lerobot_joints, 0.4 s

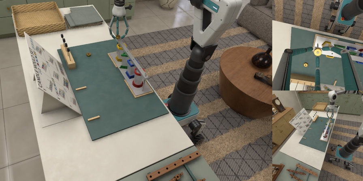R joints 90 77 -91 115 -92 88 146, 409 -329 938, 0 0 -100, 30 95 0, 39, tips 0 -26 199, 22 13 199, -23 13 199. Torso joints 356. Base. Camera 881 711 1664, -37 -58 -73, -89 44 10
{"j1.pos": 90.4, "j2.pos": 76.9, "j3.pos": -91.2, "j4.pos": 115.0, "j5.pos": -91.7, "j6.pos": 87.8, "j7.pos": 145.8, "grip.pos": 23, "thumb_x.pos": 0.0, "thumb_y.pos": -26.4, "thumb_z.pos": 199.1, "index_x.pos": 22.4, "index_y.pos": 12.6, "index_z.pos": 199.2, "middle_x.pos": -22.6, "middle_y.pos": 13.0, "middle_z.pos": 199.4, "t1.pos": 356.4, "forward.pos": 0.0, "left.pos": 0.0, "turn_left.pos": 0.0}

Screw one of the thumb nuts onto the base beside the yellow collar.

{"j1.pos": 90.9, "j2.pos": 76.9, "j3.pos": -91.8, "j4.pos": 115.0, "j5.pos": -91.6, "j6.pos": 87.4, "j7.pos": 85.5, "grip.pos": 23, "thumb_x.pos": 0.0, "thumb_y.pos": -26.5, "thumb_z.pos": 199.1, "index_x.pos": 22.3, "index_y.pos": 12.4, "index_z.pos": 199.1, "middle_x.pos": -22.8, "middle_y.pos": 12.5, "middle_z.pos": 199.3, "t1.pos": 356.5, "forward.pos": 0.0, "left.pos": 0.2, "turn_left.pos": 0.0}
